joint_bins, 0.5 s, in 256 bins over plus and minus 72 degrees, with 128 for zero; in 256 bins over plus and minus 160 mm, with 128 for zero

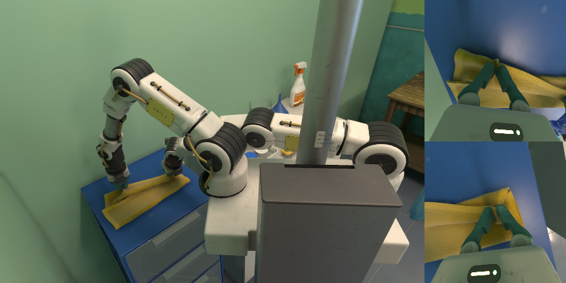R joints -75 81 -7 42 -15 33 46, 305 410 42, 36 31 -88, 65 -76 0, 4. L joints 68 51 -1 101 10 23 -44, 225 580 39, 8 8 -99, 55 -83 -2, 3. Torso joints 779. Camera -457 126 748, 80 12 -59, 10 -99 -6

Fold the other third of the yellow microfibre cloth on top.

136 116 140 140 128 127 103 20 181 112 170 164 136 90 108 19 128
